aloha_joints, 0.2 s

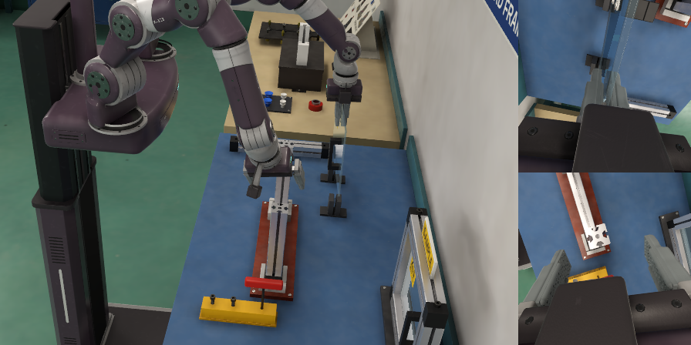R joints 25 26 24 107 -118 -38 14, 433 -229 349, 25 48 -84, 97 -14 21, 94. L joints 2 66 -2 68 -1 45 -89, 598 209 281, 4 2 -100, -100 -4 -4, 9. Torso joints 898. Base. Camera 424 -1462 1191, -2 83 -55, 100 7 6
[0.031, 1.150, -0.029, 1.191, -0.020, 0.788, -1.548, 0.10, 0.441, 0.460, 0.426, 1.876, -2.065, -0.664, 0.250, 1.00, 0.898, 0.000, 0.000, 0.000]

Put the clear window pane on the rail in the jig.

[-0.040, 0.999, -0.007, 1.332, -0.047, 0.770, -1.441, 0.00, 0.441, 0.460, 0.427, 1.876, -2.064, -0.663, 0.249, 1.00, 0.898, 0.000, 0.000, 0.000]
